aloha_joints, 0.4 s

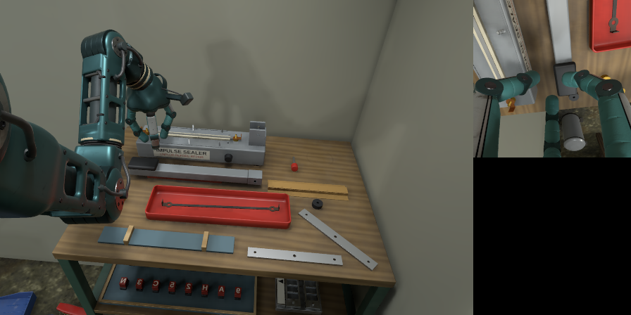R joints -3 30 101 -28 -100 -147, 553 -26 107, 0 0 -100, -73 68 -1, 32, tips 0 -27 153, 20 11 153, -20 11 153. Torso joints 652. Base. Camera -88 -205 574, 78 -3 -63, 0 -100 4
[-0.056, 0.529, 1.770, -0.497, -1.746, -2.560, 0.21, 0.000, -0.027, 0.153, 0.020, 0.011, 0.153, -0.020, 0.011, 0.153, 0.652, 0.000, 0.000, 0.000]

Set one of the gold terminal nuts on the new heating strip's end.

[-0.102, 0.463, 1.877, -0.477, -1.770, -2.607, 0.15, 0.000, -0.022, 0.151, 0.014, 0.008, 0.151, -0.014, 0.008, 0.150, 0.652, 0.000, 0.000, 0.000]
